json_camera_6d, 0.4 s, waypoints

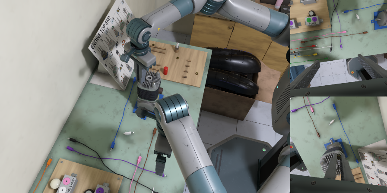R -20 -75 1131, 0 58 82, -70 -58 41, 12. L 64 183 879, 0 58 82, 28 -78 55, 128. Base. Camera 1924, 0 -58 -82
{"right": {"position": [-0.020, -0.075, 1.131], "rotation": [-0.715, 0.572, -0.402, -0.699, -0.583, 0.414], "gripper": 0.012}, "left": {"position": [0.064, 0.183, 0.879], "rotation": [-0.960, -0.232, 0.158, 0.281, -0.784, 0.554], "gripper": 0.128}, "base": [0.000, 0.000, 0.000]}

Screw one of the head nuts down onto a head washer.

{"right": {"position": [-0.020, -0.075, 1.131], "rotation": [-0.953, -0.248, 0.174, 0.303, -0.779, 0.549], "gripper": 0.000}, "left": {"position": [0.064, 0.183, 0.879], "rotation": [-0.959, -0.233, 0.161, 0.283, -0.783, 0.554], "gripper": 0.128}, "base": [0.000, 0.000, 0.000]}
